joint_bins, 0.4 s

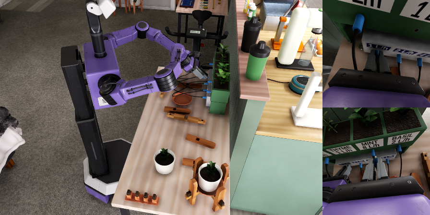R joints 115 27 72 100 33 103 67, 600 -119 162, 64 -31 -70, -43 -90 0, 11. L joints 97 21 69 78 55 42 39, 697 19 45, 66 -32 -68, -43 -90 0, 12. Torso joints 692. Base. Camera 46 -1292 1086, 19 71 -68, 97 -26 -1

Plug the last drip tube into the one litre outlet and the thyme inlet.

127 128 128 127 128 127 127 0 126 124 128 121 130 125 125 0 128 128 128 128
